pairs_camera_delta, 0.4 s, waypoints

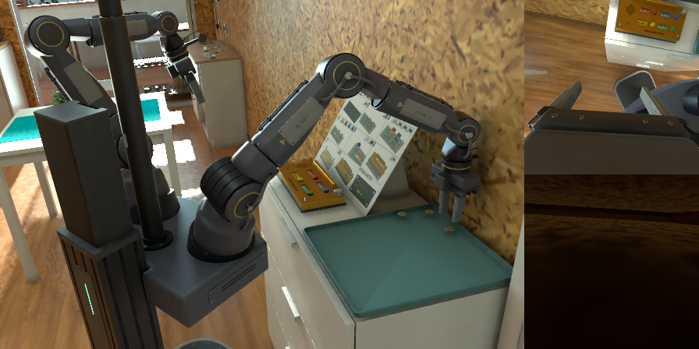R 470 96 1164, 6 91 42, 38 37 -85, 36. L -199 -245 1418, 35 80 49, 31 39 -87, 110. Base. Camera 1493, -7 -90 -43

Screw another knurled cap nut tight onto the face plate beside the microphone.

R: position x=+2 y=+41 z=+17 rotation rx=+0.2 ry=-1.5 rz=-1.0 | L: position x=+0 y=+0 z=+0 | base forward=+0 left=+0 turn_left=+0.0
